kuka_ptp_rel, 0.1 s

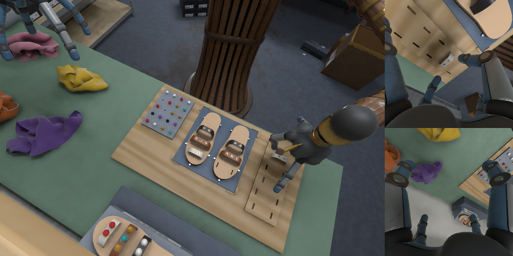R joints 93 92 -68 109 95 -95 -43, 555 -607 351, 28 1 -96, 47 87 14, 195, tips 0 -110 179, 109 0 179, 0 109 179, -109 0 179. L joints 40 79 -84 96 82 -99 125, 700 183 115, -6 1 -100, -35 -94 1, 70, tips 0 44 179, 146 0 157, 0 -45 179, -146 0 158. Torso joints 265. Camera 945 -174 743, -42 0 -91, -13 99 6

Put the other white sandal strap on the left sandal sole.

L: PTP_REL {A1 0.34, A2 -0.60, A3 -0.62, A4 0.00, A5 -0.89, A6 0.42, A7 -0.35}
L: GRIP(69.7)
